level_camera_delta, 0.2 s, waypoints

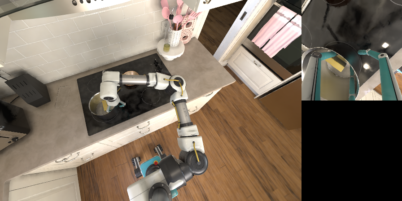R -253 770 332, -17 97 17, 43 22 -88, 56, tips 0 -36 200, 26 15 200, -31 19 201. Base. Camera 821, 0 90 44, 100 0 0

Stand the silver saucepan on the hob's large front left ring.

R500500500500500500453t500522494i472484490m531482489 B500500500
